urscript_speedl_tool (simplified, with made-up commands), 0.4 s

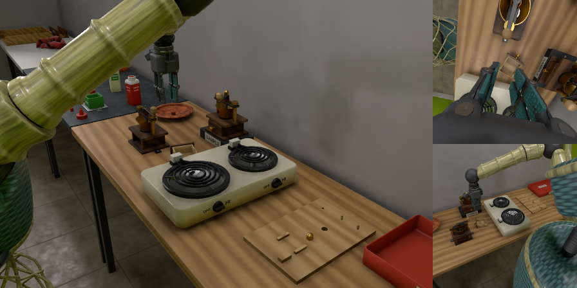R -171 422 1237, 0 100 2, 83 -1 56, 32. Base. Camera 667, 0 44 90, 100 1 0

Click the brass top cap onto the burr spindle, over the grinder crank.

speedl(in_tool([-0.272, 0.035, 0.022, 0.00, 0.00, 0.00]), a=5)
rq_move(182)
set_base([0.000, 0.000, 0.000])
